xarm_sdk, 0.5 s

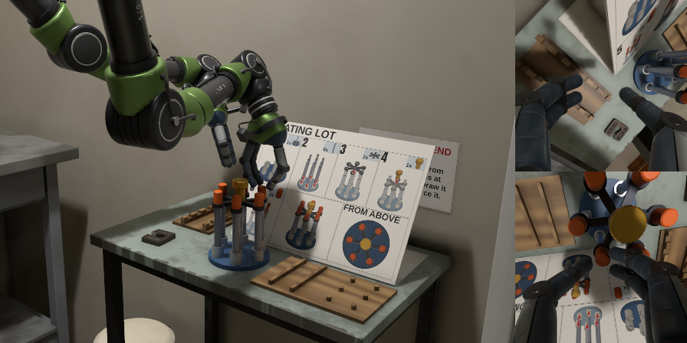R 515 -196 1012, -1 5 -100, 0 100 5, 19, tips 0 -19 145, 12 18 146, -12 17 146. L 610 -17 1009, 3 -34 -94, -75 -63 20, 44, tips 0 31 145, 12 -30 147, -12 -30 147. Camera -467 -916 1389, 77 58 -28, 61 -80 3
right.set_servo_cartesian([515.3, -195.5, 1012.3, 177.3, -0.4, -179.9])
right.set_gripper_position(126)
right.move_thumb(0.0, -18.7, 144.9)
right.move_index(11.5, 17.5, 146.3)
right.move_middle(-11.5, 16.7, 146.1)
left.set_servo_cartesian([609.9, -17.3, 1008.6, 167.9, -16.1, -46.8])
left.set_gripper_position(295)
left.move_thumb(0.0, 30.8, 145.3)
left.move_index(11.5, -30.0, 146.7)
left.move_middle(-11.5, -30.3, 146.8)

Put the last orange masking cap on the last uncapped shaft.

right.set_servo_cartesian([529.5, -213.3, 1057.0, 174.7, 3.8, -175.4])
right.set_gripper_position(227)
right.move_thumb(0.0, -25.8, 145.0)
right.move_index(11.5, 25.1, 146.5)
right.move_middle(-11.5, 25.3, 146.1)
left.set_servo_cartesian([609.9, -17.2, 1008.7, 167.9, -16.1, -46.9])
left.move_thumb(0.0, 30.4, 145.2)
left.move_index(11.5, -29.7, 146.6)
left.move_middle(-11.5, -30.3, 147.0)
